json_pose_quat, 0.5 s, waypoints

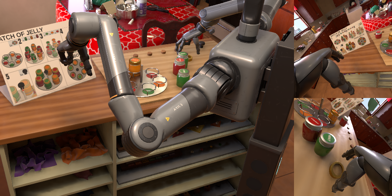R 469 -505 57, 0 -2 -100, 86 51 -1, 93, tips 16 -8 123, 29 101 125, 6 102 124, -13 40 66. L 501 339 317, -3 -18 -98, -98 17 0, 95, tips 17 9 123, 29 -102 124, 6 -103 124, -13 -40 67. Base. Camera -217 1118 870, 42 -73 -54, -85 -52 4
{"right": {"position": [0.469, -0.505, 0.057], "rotation": [0.004, 0.495, 0.869, -0.010], "gripper": 0.093, "thumb": [0.016, -0.008, 0.123], "index": [0.029, 0.101, 0.125], "middle": [0.006, 0.102, 0.124], "ring": [-0.013, 0.040, 0.066]}, "left": {"position": [0.501, 0.339, 0.317], "rotation": [0.070, 0.640, -0.763, 0.059], "gripper": 0.095, "thumb": [0.017, 0.009, 0.123], "index": [0.029, -0.102, 0.124], "middle": [0.006, -0.103, 0.124], "ring": [-0.013, -0.040, 0.067]}, "base": [0.000, 0.000, 0.000]}

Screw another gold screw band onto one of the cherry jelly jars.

{"right": {"position": [0.470, -0.503, 0.035], "rotation": [0.008, 0.495, 0.869, -0.007], "gripper": 0.066, "thumb": [0.017, 0.008, 0.123], "index": [0.027, 0.090, 0.124], "middle": [0.006, 0.088, 0.124], "ring": [-0.013, 0.040, 0.067]}, "left": {"position": [0.500, 0.339, 0.318], "middle": [0.006, -0.102, 0.124], "ring": [-0.013, -0.040, 0.066]}}
